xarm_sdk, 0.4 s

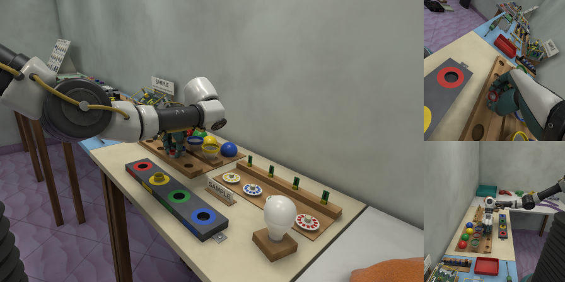R 523 -309 33, -1 0 -100, 36 93 0, 20, tips 15 29 124, 24 64 126, 6 64 125, -10 41 64, -21 39 58. Base. Camera -51 -738 372, 82 42 -39, 48 -88 4
arm.set_servo_cartesian([523.4, -309.4, 32.6, -179.9, -0.4, 159.0])
arm.set_gripper_position(177)
arm.move_thumb(15.1, 28.9, 124.3)
arm.move_index(23.6, 64.1, 125.5)
arm.move_middle(6.0, 63.7, 125.3)
arm.move_ring(-9.8, 40.5, 63.9)
arm.move_little(-21.2, 39.0, 57.6)
base.move(0.0, 0.0, 0.0)

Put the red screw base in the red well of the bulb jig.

arm.set_servo_cartesian([514.9, -307.1, 57.1, -180.0, -0.7, 158.0])
arm.set_gripper_position(44)
arm.move_thumb(15.7, 37.3, 122.2)
arm.move_index(22.6, 58.9, 124.5)
arm.move_middle(6.0, 59.2, 123.6)
arm.move_ring(-9.7, 40.5, 59.5)
arm.move_little(-20.4, 39.9, 53.8)
